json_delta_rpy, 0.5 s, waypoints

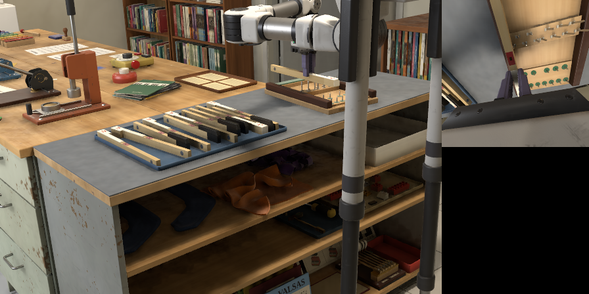R 677 -265 113, -1 1 -100, -11 -99 -1, 12. Camera -723 1135 573, 76 -56 -34, -61 -79 -5

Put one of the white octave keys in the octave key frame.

{"arm": {"position": {"x": 0.3, "y": -7.1, "z": -6.9}, "rotation": {"roll": -0.3, "pitch": -0.2, "yaw": 0.1}, "grip": 0.00}}
